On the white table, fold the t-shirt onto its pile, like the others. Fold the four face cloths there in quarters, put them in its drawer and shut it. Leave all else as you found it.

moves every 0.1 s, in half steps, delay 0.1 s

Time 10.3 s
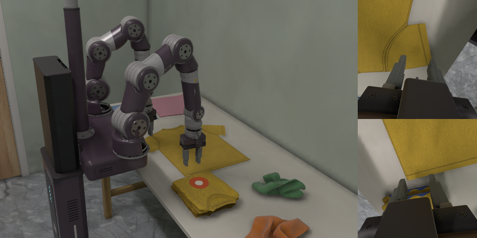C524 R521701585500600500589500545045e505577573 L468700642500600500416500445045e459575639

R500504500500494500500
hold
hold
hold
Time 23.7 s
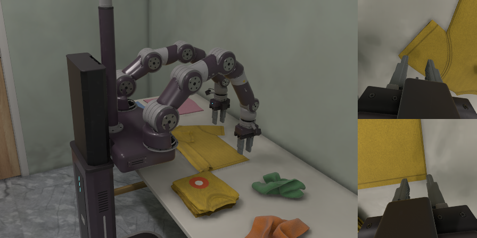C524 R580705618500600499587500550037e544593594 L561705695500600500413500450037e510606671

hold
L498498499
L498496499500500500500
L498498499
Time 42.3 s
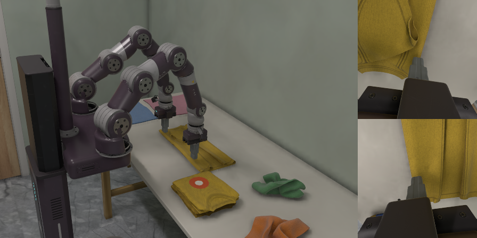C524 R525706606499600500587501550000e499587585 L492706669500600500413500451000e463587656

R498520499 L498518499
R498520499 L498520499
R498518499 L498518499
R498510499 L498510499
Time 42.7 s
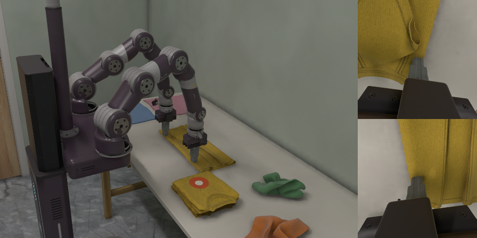C524 R525710606500600500587500550000e500591586 L492710669500600500413500451000e465590657

R498502499
hold
hold
R491500495 L490502494
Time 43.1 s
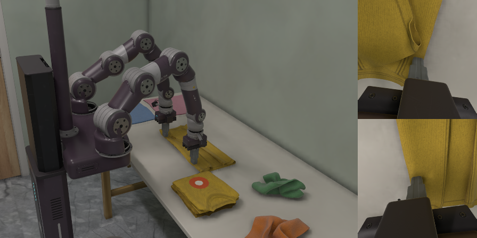C524 R525711606500600500587500550000e501591587 L492711669500600500413500451000e465590657

R483500490 L481502489
R477500487 L476502486
R478500486 L476502486
R478500486 L476502486
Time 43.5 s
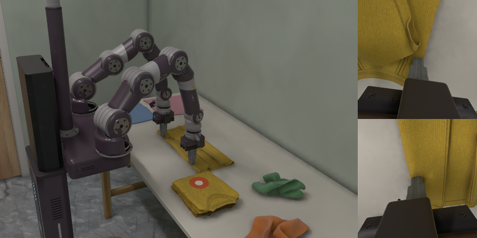C524 R522711604500600500587500550000e500590586 L489711668501600500413501451000e465589656

R479500488 L474502485
R479500488 L476502486
R479500488 L476502486
hold
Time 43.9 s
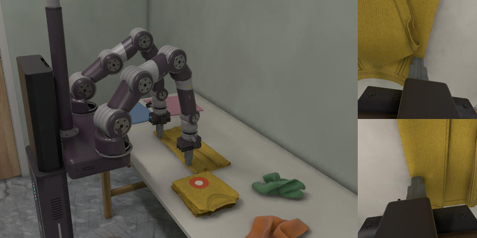C524 R517711602500600500587500550000e498588586 L484711665501600500413501451000e464587655

L491500495
hold
L497502498
R496500495 L493502496
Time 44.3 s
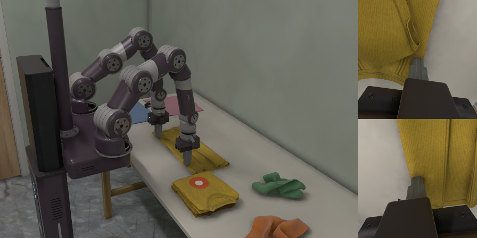C524 R517711601500600500587500550000e498588586 L484711665501600500413501451000e464587655

R484500488 L481502489
R470500483 L469502482
R465500480 L460500477
R463500479 L458500476
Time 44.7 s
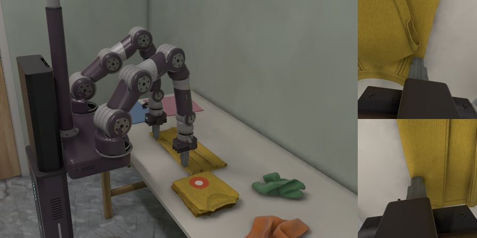C524 R513711599500600500587500550000e497587586 L480711662501600500413501451000e463586655

R464500478 L461502476
R464502478 L461502476
R463502479 L461500476
R463500479 L458502476
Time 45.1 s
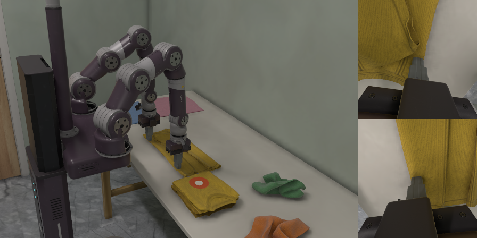C524 R506711595501600500587499550000e495586585 L472711658501600500413501450000e462585653

R462502478 L458502476
R463502479 L458500476
R464502478 L458500476
R464502478 L460502477
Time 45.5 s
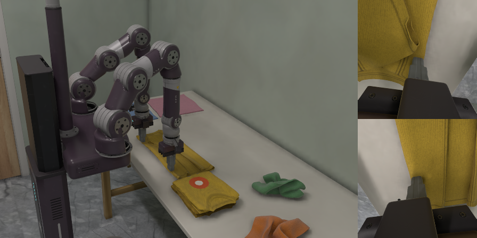C524 R499711591500600500587500550000e492585585 L464711653501600500413501451000e462584652

R463502477 L460502477
R464502478 L460500477
R462502478 L459500475
R465502480 L463500477
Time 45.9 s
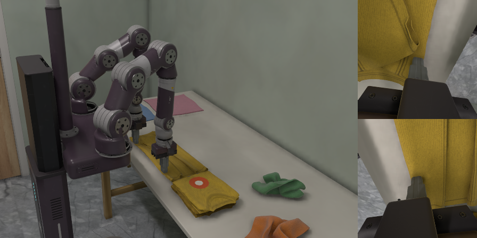C524 R491711586501600500587499550000e489584585 L455711648501600500413501451000e462584651

R478502486 L474502485
R491502492
hold
hold
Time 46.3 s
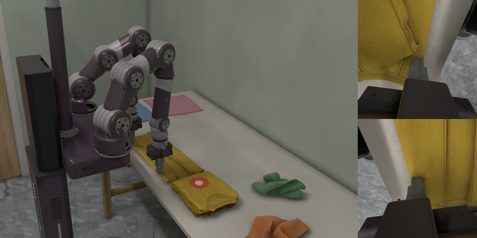C524 R488711585500600500587500550000e488584586 L453711647501600500413501451000e463585650

R497488498 L497486498
R497472498 L497472498
R498464499 L497466498
R502462501500500500510 L503462499500500500510e459460484
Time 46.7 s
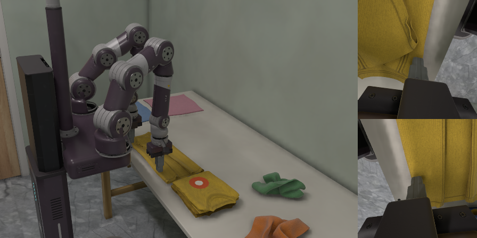C524 R488707585500600500587500550000e487581584 L452707646500600500413500451000e460582649

R519452504500500500508 L520452505500500500508e447452475
R537442507500500500513e490474474 L539442508500500500503e442448472
R548436509 L549438511e447452472
R549436507500500500510e494476478 L551438511499498502514e452462475
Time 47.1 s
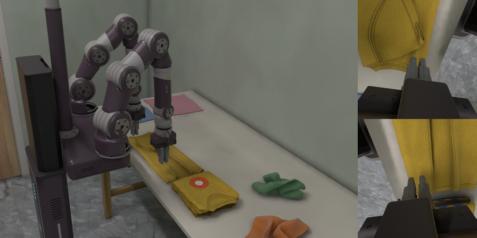C524 R493697586500600500587500550013e483573577 L458697648501600500413501451006e450572645

R548436509e472470452 L551438511e475482488
R544440507 L545440509500500500500
R529462502 L525464505
R509484500 L509486500
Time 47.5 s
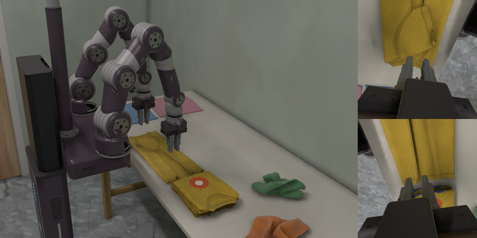C524 R503684588500600501587499550020e478566568 L468684650500600500413500450020e441564641

hold
hold
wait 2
B500500498
B500502491
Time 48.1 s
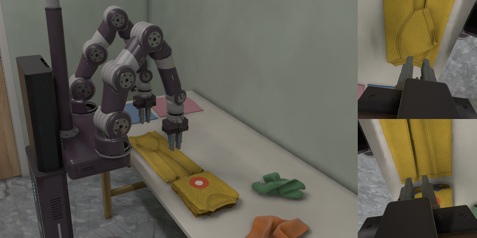C524 R503684588500600500587500550020e478565567 L469684650500600500413500450020e441563640

B499503481
B499505471
B498507461
B498509452
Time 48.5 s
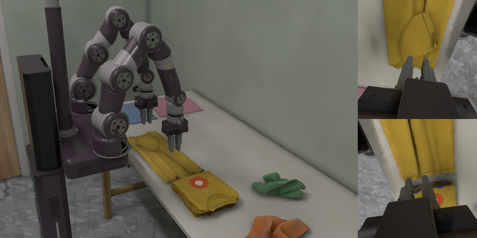C524 R503684584500600500589500546020e476565565 L471684648500600500411500455020e443563640

B498509444
B498511437
B497512431
B497513426
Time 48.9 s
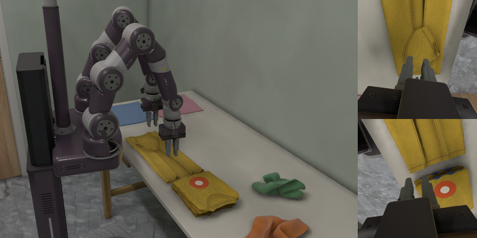C524 R500684573500600500595500531020e471565558 L479684641500600500405500469020e450563637

B497513422
B497514419
B497515417
B497515417
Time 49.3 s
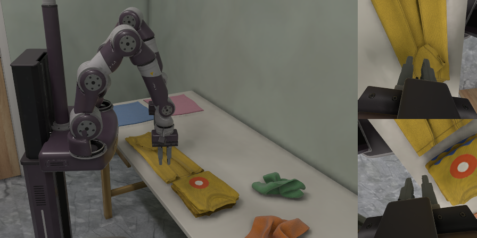C524 R491684556500600500600500505020e458565549 L488684627500600500400500495020e460563631

B497514417
B497513421
B497513426
B498512431
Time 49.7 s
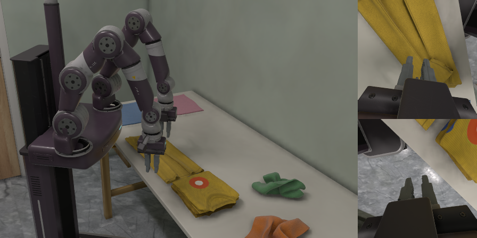C524 R481684545500600500599500484020e449565545 L494684615500600500401500516020e466563625

B498511435
B498510442
B498509450
B498507460
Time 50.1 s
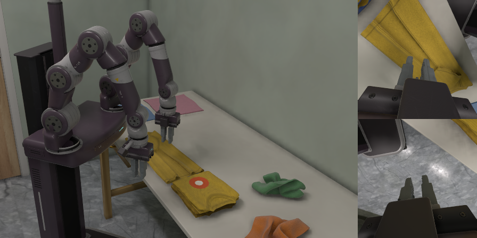C524 R470684535500600500593500464020e437565542 L496684601500600500407500536020e472563616

B498505469
B499504479
B500502489
hold
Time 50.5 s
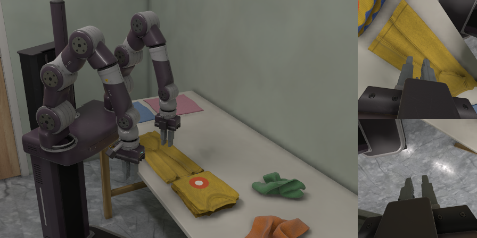C524 R464684533500600500590500457020e433565542 L496684596500600500410500543020e473563614

hold
hold
R498498501
hold
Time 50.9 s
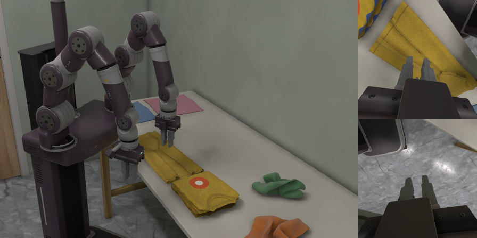C524 R464684532500600500590500456020e433565542 L496684596500600500410500544020e473563614

hold
R500500504500502500503 L500500500500502500503
R513508522500508500500 L513508498500508500500
R529516539500516500500 L528516497500516500500
R536522549500518500500 L537522497500520500500
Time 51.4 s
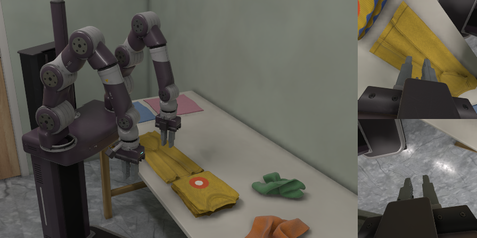C524 R465685534500600500589500454023e435565543 L497684595500600500411500546023e474564613

R538522553500520500505 L536522495500520500505
R538522553502520499500 L534522496499520498500
R537522551502520499500 L534520496499520498500
R537522551502520499500 L533520495499520498500
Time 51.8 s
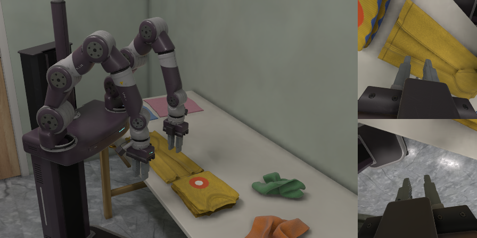C524 R475690545499600500580500440028e445571550 L506690595500600500420500560028e483570610

R537520551501520497505 L533522495500518500505
R537522551501520497500 L534522496500520500500
R535522552502520499500 L536520495499520498500
R535522552502520499500 L536520495499520498500
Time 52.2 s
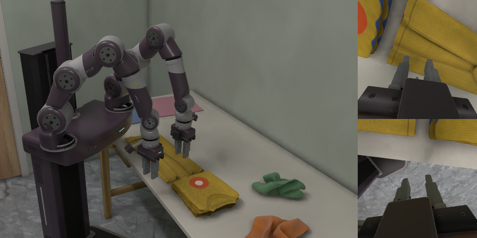C524 R483695556500600499570500429033e451577556 L514695593499600500430499572033e489575609

R537520551502520499505 L533522495499520498504
R537522551502520499500 L533522495499520498500
R537522551502520499500 L533520495501520497503
R537520551502520499500 L534520496502518499500
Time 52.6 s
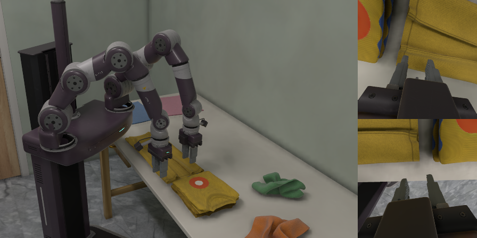C524 R490699565499600499560500420038e456582561 L521699592499600500440500580037e493580608

R535518547502518499500 L533520495500518500500
R519512529502512499500 L521512496499512498500
R505504511501504497503
hold
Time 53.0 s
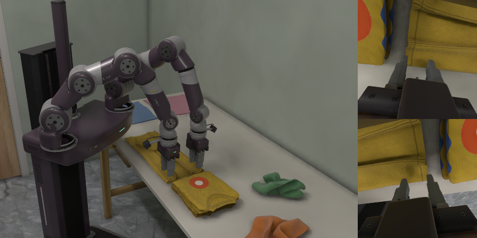C524 R497704574499600500550500413039e460588566 L527704592500600500450500587040e498585607

hold
hold
hold
hold
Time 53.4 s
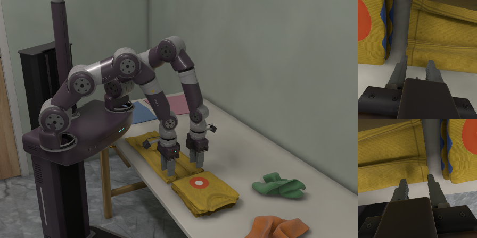C524 R497703574500600500550500414041e460587566 L527703592500600500450500587040e498585607

hold
hold
R499498498 L497496499
hold
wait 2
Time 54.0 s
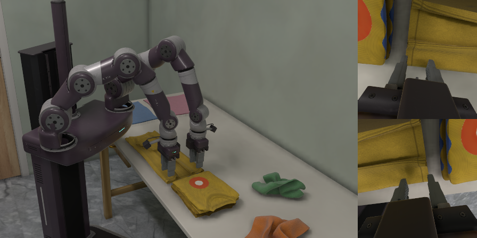C524 R497703574500600500550500414041e460587566 L527703591500600500450500587040e498585607

R497510499 L500510500
R499522498 L502524504
R500528500 L504528504
R500528500 L504526504
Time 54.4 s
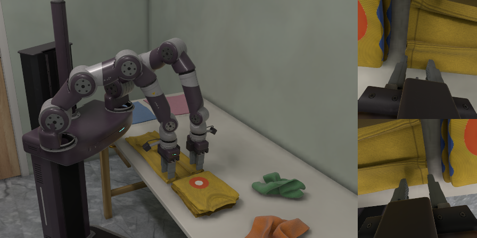C524 R497707574500600500550500414041e461589566 L528707592500600500450500587040e499587607

R497526499 L499524503
R497518499 L498518501
R497510499500500500497 L497510499
R497504499500500500509
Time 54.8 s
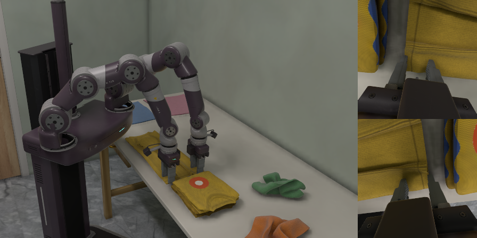C524 R497711574500600500550500414041e463593567 L528711592500600500450500587040e502590606

hold
hold
R497504499
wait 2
R495504503500500500494 L496506504501500502494
R493504508500500500490 L493506508501500502490
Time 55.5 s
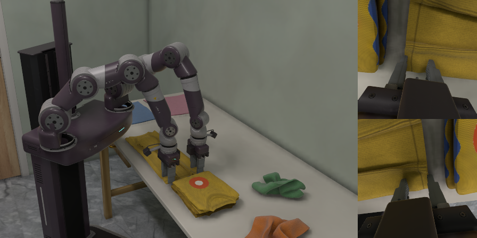C524 R497711574501600500550500414034e463593567 L528711592500600500450500587036e502591606

R493504508 L491506509
R493504508501500502492 L491506509500500500492
R493504508 L492506511
R492504506500500500494 L491506509501500502494
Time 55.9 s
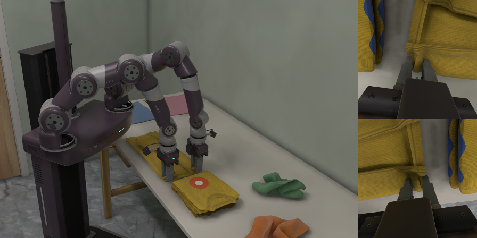C524 R496711575500600500550500414023e463593568 L527711594501600499450501587023e502590607

R492504506 L491506509
R492504506501500502494 L491506509501500502494
R492504506 L491506509
R494504505500500500495 L493506508502500499495
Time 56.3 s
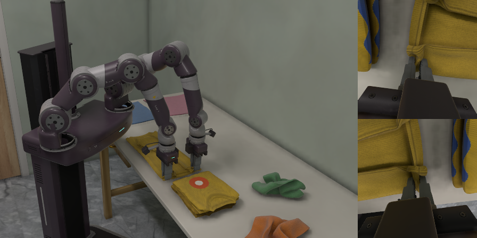C524 R496711577500600500550500414013e463593569 L527711595500600499450501587012e502590608

R494504505 L493506508
R494504505
L496506504501500502500
L496506504
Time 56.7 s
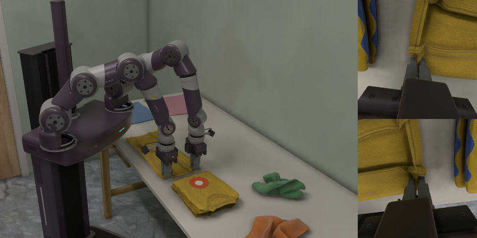C524 R495711578501600500550499414008e462593570 L526711596501600500450501587007e502589608

hold
hold
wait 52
R498492496 L497494499
R499478494 L500480496
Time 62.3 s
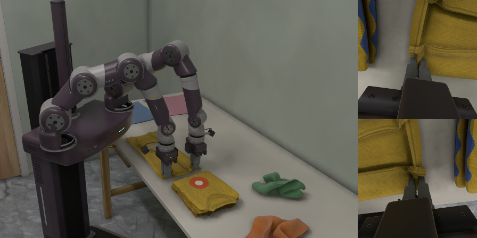C524 R495711578501600500550500414008e462593570 L526711596500600500450500587006e502589608

R501470493 L504470491
R503466492 L504466487500500500495
R507466483498500501500 L508466480499500498500
R513468473497500499500 L513468473496500497500
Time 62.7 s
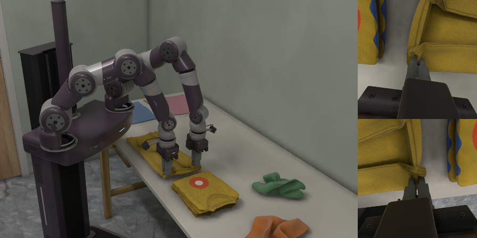C524 R496705576501600500550500414008e460589568 L527705594500600500450500587003e499586608

R515468468495502498500 L516468470
R517468467 L518468469496500497500
R519476466495500498500 L519476466496500497500
R520484463495500498500 L520484463495500498500
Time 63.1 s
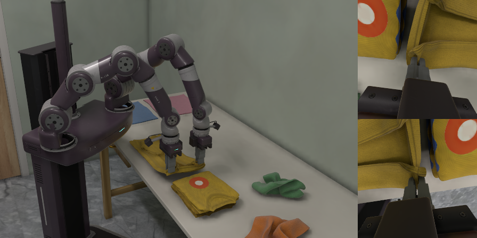C524 R500698569501600497550497413008e459585564 L531698588502600497450503587003e496583607

R520488463496500496500 L520488463495500498500
R520488463496500496500 L520486463496500496500
R520486463495500498500 L520486463496500496500
R520486463495500498500 L520488463
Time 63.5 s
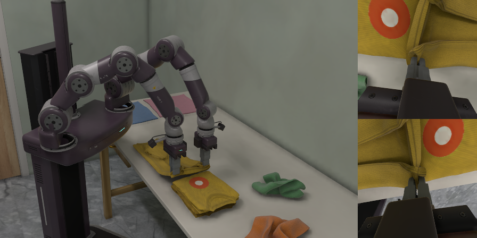C524 R505696561503600494550493414008e459584560 L536695579504600494450507587003e496584605

R521492462496500497500 L520494461495500498500
R521498458496500496500 L522498460494500496500
R521500458494500496500 L522500460
R522500460 L522500460496500496500
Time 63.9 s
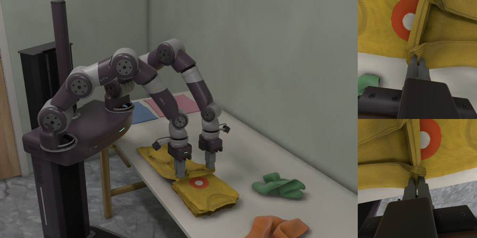C524 R509695553505599491550490414008e460585557 L541695571505600491451510586003e497587602

R522500460495500498500 L522500460494500496500
R522500460494500496500 L522500460494500496500
R522500460496500496500 L522498460
R520500461496500496500 L520500461496500496500
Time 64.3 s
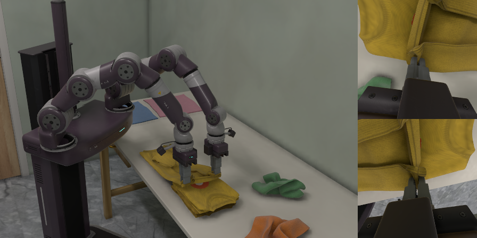C524 R514695545506599488550486414008e462588553 L546695563506599488451513586003e498591599

R518504464 L520504463
R515508468496500497500 L517508467496500497500
R516510470496500497500 L516510470495500498500
R516510470495500498500 L516512470
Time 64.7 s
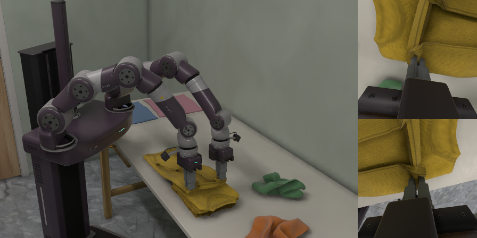C524 R519697537508599486549484415008e464590549 L550697555508599486451516586003e500597596

R517510471 L517510471496500497500
R517510471496500497500 L515510472496500496500
R512512476 L512512476
R509516482 L511516481
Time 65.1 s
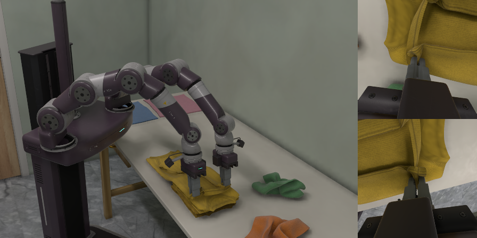C524 R523699531509598484549481415008e467595546 L554699548509598484451519585003e502604592

R507518483497500499500 L510520484496500497500
R509520482497500499500 L508524485
R506522486497500499500 L506526486
hold
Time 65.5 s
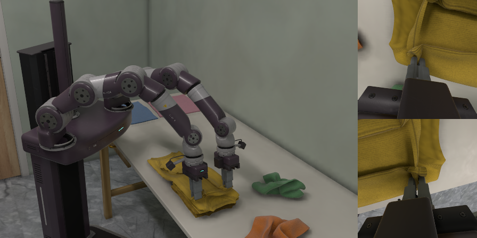C524 R524700529510598483549480415009e468597545 L555699547511598483451520585003e503607591

R504520489
hold
hold
hold
hold
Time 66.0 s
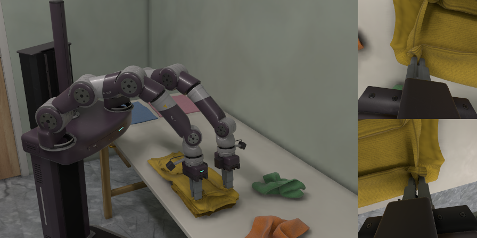C524 R524700529511598482549479415009e468598545 L555700546511598483452520585003e503608591

hold
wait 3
R501506493 L500510496
R500496496 L501496497
R502494495 L502494495
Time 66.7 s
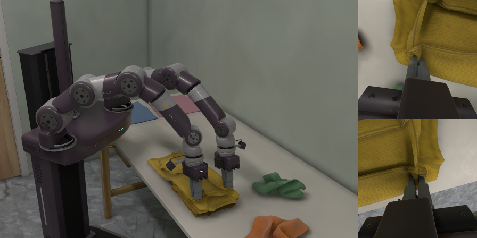C524 R524700528510598482549480415008e468597544 L555699546511598482451521585003e502608591

R501494493499500498507 L501494493500500500511
R502492490 L502494490497500499500
R504492489497500499514 L504492489496500497518
R505494488495500498500 L507492487496500497500
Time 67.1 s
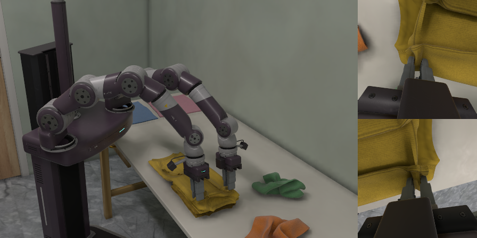C524 R525699526511598482549479415028e468596544 L556698544510598482451521585027e502607591

R505494488496500497515 L507494487496500497515
R505494488496500497500 L505496488
R506494486 L504496487497500499500
R509496482496500497500 L507496483496500497500
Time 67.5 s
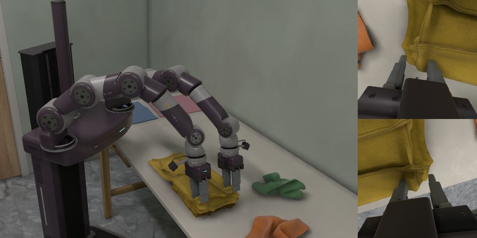C524 R527698523512597479549476416044e468597543 L558697541512597480452523584044e502609590

R511496477494500496500 L512496479494500496500
R512496476494500496500 L512496476494500496500
R512496476494500496500 L512496476494500496500
R512496476494500496500 L512496476494500496500
